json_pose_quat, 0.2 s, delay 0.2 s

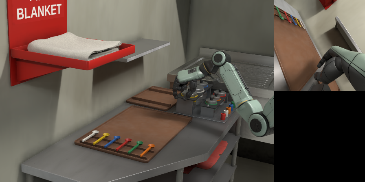R 552 416 122, 32 15 -94, 6 98 18, 9, tips 19 36 149, 21 76 150, 8 52 89, -13 48 80. Base. Camera -1286 713 716, 95 -5 -30, -3 -100 5
{"arm": {"position": [0.552, 0.416, 0.122], "rotation": [0.157, 0.043, 0.983, 0.084], "gripper": 0.009, "thumb": [0.019, 0.036, 0.149], "index": [0.021, 0.076, 0.150], "middle": [0.008, 0.052, 0.089], "ring": [-0.013, 0.048, 0.080]}, "base": [0.000, 0.000, 0.000]}

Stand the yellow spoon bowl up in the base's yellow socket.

{"arm": {"position": [0.493, 0.494, 0.108], "rotation": [0.088, 0.105, 0.987, 0.082], "ring": [-0.013, 0.048, 0.079]}}
